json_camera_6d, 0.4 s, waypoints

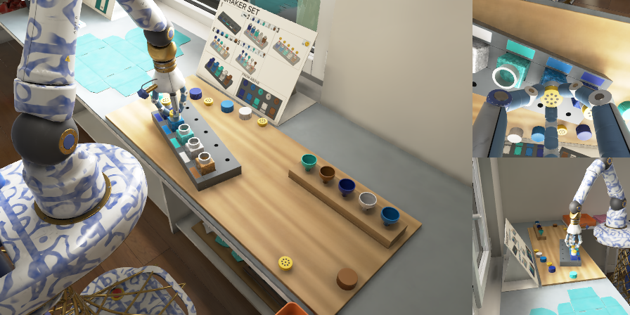R -180 -132 1149, 4 71 70, -37 -64 67, 23, tips 0 -18 145, 17 9 145, -19 11 146. Base. Camera 798, -2 -72 -69
{"arm": {"position": [-0.180, -0.132, 1.149], "rotation": [-0.930, 0.281, -0.237, -0.365, -0.643, 0.673], "gripper": 0.023, "thumb": [0.000, -0.018, 0.145], "index": [0.017, 0.009, 0.145], "middle": [-0.019, 0.011, 0.146]}, "base": [0.000, 0.000, 0.000]}

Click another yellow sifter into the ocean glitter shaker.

{"arm": {"position": [-0.181, -0.135, 1.147], "rotation": [-0.930, 0.282, -0.236, -0.366, -0.643, 0.673], "gripper": 0.026, "thumb": [0.000, -0.019, 0.146], "index": [0.018, 0.009, 0.146], "middle": [-0.020, 0.011, 0.146]}, "base": [0.000, 0.000, 0.000]}
